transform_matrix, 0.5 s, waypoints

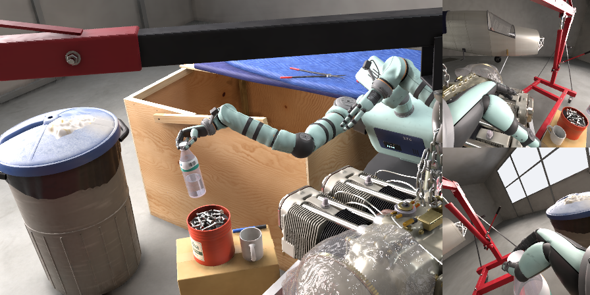R 798 -505 983, 90 28 -32, 30 -95 0, 8, tips 17 22 103, 14 46 103, 5 39 51. L 559 1 1107, 24 -66 -71, -94 -35 0, 81, tips 13 10 103, 18 -89 104, 3 -89 105. Camera 1861 781 1873, -61 -63 -48, -66 74 -13
right matrix: 0.308 0.297 0.904 0.798 0.098 -0.955 0.281 -0.505 0.946 0.003 -0.323 0.983; gripper: 0.008; thumb: 0.017 0.022 0.103; index: 0.014 0.046 0.103; middle: 0.005 0.039 0.051
left matrix: 0.247 -0.939 0.241 0.559 -0.665 -0.345 -0.663 0.001 0.705 0.003 -0.709 1.107; gripper: 0.081; thumb: 0.013 0.010 0.103; index: 0.018 -0.089 0.104; middle: 0.003 -0.089 0.105

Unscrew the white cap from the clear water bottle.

right matrix: 0.297 0.419 0.858 0.741 0.133 -0.908 0.397 -0.462 0.945 -0.004 -0.326 0.997; gripper: 0.000; thumb: 0.018 0.068 0.073; index: 0.023 0.008 0.071; middle: 0.005 0.038 0.053
left matrix: 0.247 -0.938 0.242 0.558 -0.664 -0.346 -0.663 0.002 0.706 0.003 -0.708 1.107
